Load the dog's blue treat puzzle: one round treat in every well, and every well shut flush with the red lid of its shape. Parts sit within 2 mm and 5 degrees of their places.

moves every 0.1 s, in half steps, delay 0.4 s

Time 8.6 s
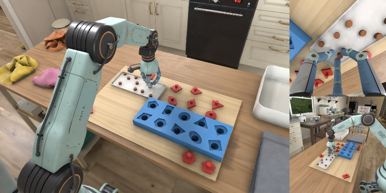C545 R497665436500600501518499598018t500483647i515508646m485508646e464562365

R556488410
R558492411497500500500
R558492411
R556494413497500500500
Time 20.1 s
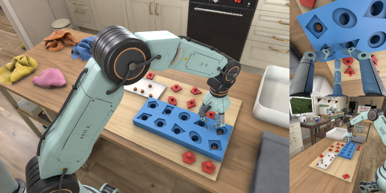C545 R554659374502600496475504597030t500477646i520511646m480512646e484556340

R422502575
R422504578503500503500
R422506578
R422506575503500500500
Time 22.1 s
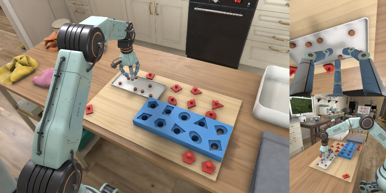C545 R469664455501600500476500597030t500477646i520511646m480512646e453569376

R500500500501500501500
hold
hold
R501516499
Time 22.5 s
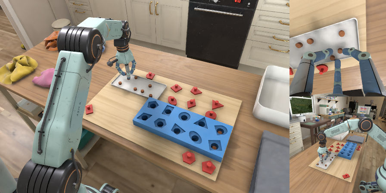C545 R465665459500600500476500597030t500477646i520511646m480512646e451571378

R501532499
R500532500
R500522500
R500512500
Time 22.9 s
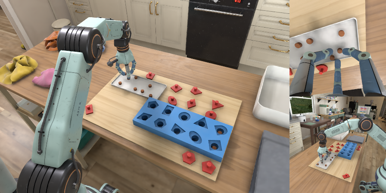C545 R465665459500600501476499597030t500477646i520511646m480512646e451571378

hold
hold
hold
R499502499t500505500i496498500m504498500
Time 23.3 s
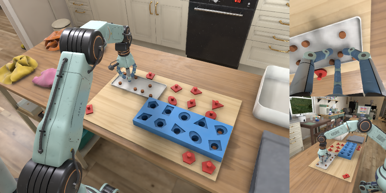C545 R466671458500600501476499597030t500477646i520511646m480512646e451573379

R499504499
Rt500505500i496498500
Rt500504500i496498500m504498500
Rt500501500i499500500m501500500
R501498499t500501500i499499500m501499500
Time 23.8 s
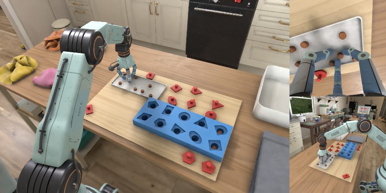C545 R465672458500600501476499597026t500480646i518510646m481511646e452574379

R506484492
R515468478i498499500m501499500
R532462455
R548464433i498499499
R556470421497500500500m502500499
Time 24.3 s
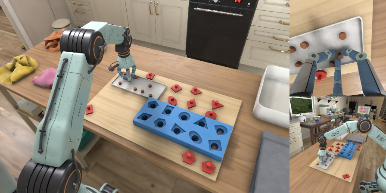C545 R466672458500600501476499597019t500484646i515509647m484509646e452574379

R557478417
R557484417
R560488417
R560490417497500500500
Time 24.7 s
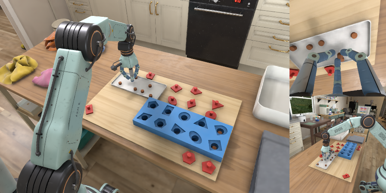C545 R472664449500600501476499597018t500484646i514508647m484509647e454565372

R559492418
R559494416496500498500
R559496416
R559496416
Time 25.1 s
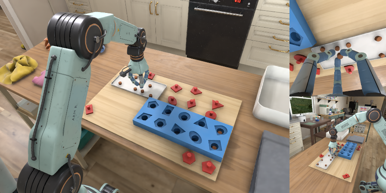C545 R485661431500600501475499597017t500484646i514508646m484509646e458555360

R560496417
R560498417497500500500
R559500418
R559502418496500498500
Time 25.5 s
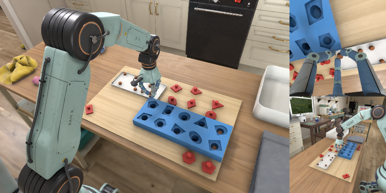C545 R498659413500600499475501597017t500484646i514508646m484509646e460549350

R559504416
R557504417
R559504416
R559506418
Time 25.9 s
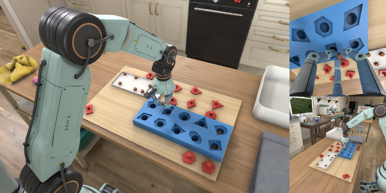C545 R512659394500600499475501597017t500484646i514508646m484509646e463546343

R558510421496500498500
R549512432
R539512444
R528512459
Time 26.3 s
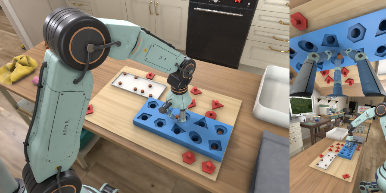C545 R525660376501600498475502597017t500484646i514508646m484509646e467545337

R520512474
R511508488
hold
hold
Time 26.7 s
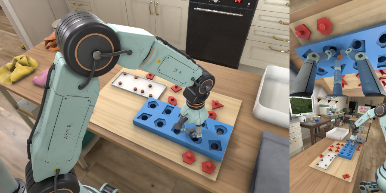C545 R536662361501600497475504597017t500484646i514508646m484509646e472546334

hold
Ri499500500m501500500
Rt500497500i502502500m499501500
Rt500494500i505503500m496502500
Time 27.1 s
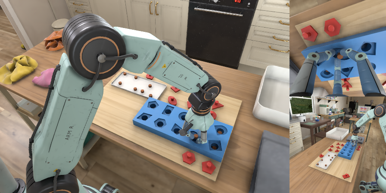C545 R539664357502600496475504597017t500484646i514508646m484509646e475547333

Rt500494500i505503500m496503500
Rt500496500
hold
R497496508i501501500
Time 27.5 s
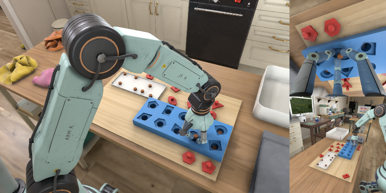C545 R539664357502600496475504597020t500482646i516508647m484509646e474547333

R487486525
R475482547
R463484570
R455488585503500500500
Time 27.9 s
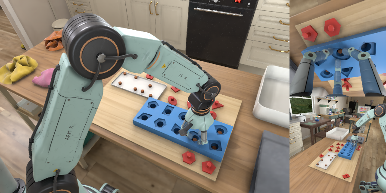C545 R539664357502600496475504597029t500477646i520511647m480512646e474547333

R454494589
R452496591
R454500592501500501500
R454500592504500502500
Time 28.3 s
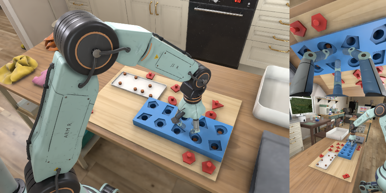C545 R532660369502600496475504597030t500477646i520511647m480512646e471546336

R452502591
R454502589
R454504592
R454504592504500502500
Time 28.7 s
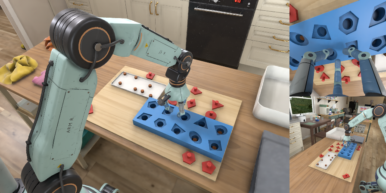C545 R522660390502600497475503597030t500477646i520512647m480512646e468547342

R452506591
R452508591
R454510589
R458510583504500502500
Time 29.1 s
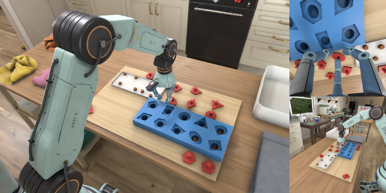C545 R511660410501600498475502597030t500477646i520512647m480512646e466551350

R465512572
R474512552
R479514537
R487510522
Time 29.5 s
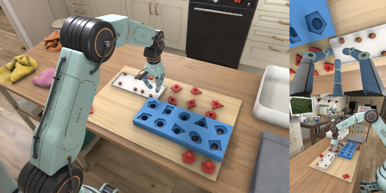C545 R500662429501600499475501597030t500477646i520512647m480512646e464558360

R497504508
hold
hold
R500500500
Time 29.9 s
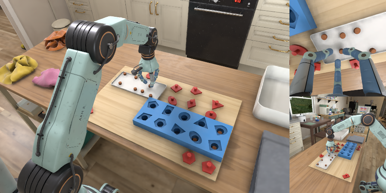C545 R495665440500600500475500597030t500477646i520512647m480512646e463564367

R500510500
R501526501
R501532501
R500526500
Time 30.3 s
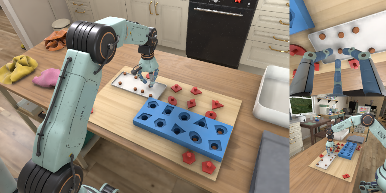C545 R495665440500600501475499597030t500477646i520512647m480512646e463564368

R500518500
hold
hold
hold
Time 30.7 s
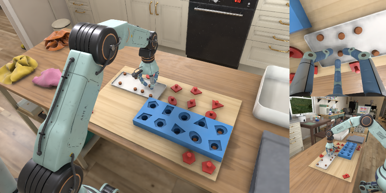C545 R495670441500600501475499597030t500477646i520512647m480512646e464566369

hold
R500502500t500505500i496498500m504498500
hold
Rt500505500i496498500m504497500
Rt500502500m502499500
hold
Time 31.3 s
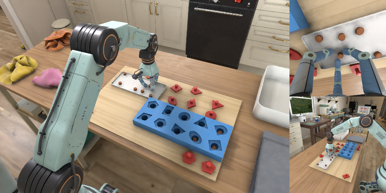C545 R495671441500600501475499597030t500477646i520512647m480512646e464567370

R500498497t500502500i497498500m502499500
R509488486t500501499i499499499
R524476470i498499499m502499499
R544470447500494500500i499500499
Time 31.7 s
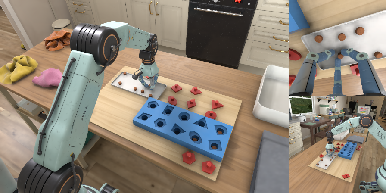C545 R495672441500600501475499597020t500483646i516509647m484509647e464567370

R559470428500488500500
R564474419499480499500t500500501
R566478417499474499500
R566482417499470499500
